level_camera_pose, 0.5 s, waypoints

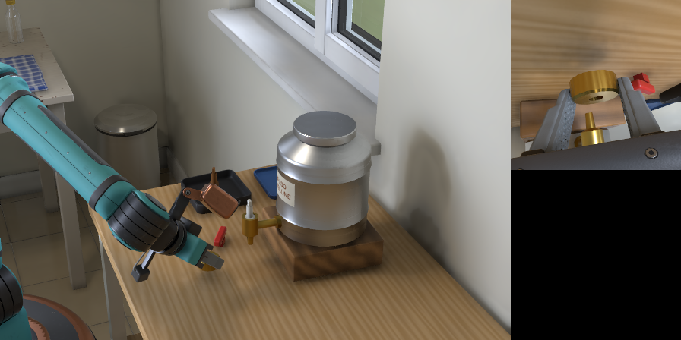R -97 947 1343, 47 71 52, -74 0 67, 43. Camera 1843, 0 49 87, 100 1 0
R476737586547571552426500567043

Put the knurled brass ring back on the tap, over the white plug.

R485708592536571560414500552033
